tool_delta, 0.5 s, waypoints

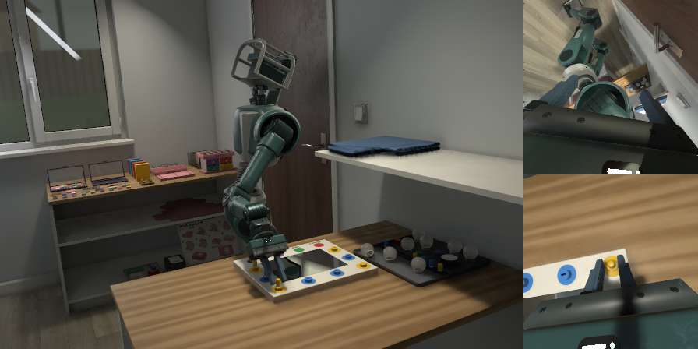R 12 563 1208, 27 77 -58, -90 -2 -44, 24. L 10 200 2353, 22 81 -54, 89 -40 -23, 110. Base. Camera 618, -1 21 98, 100 6 0

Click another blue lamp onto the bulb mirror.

R513419459521501475500 L500500500
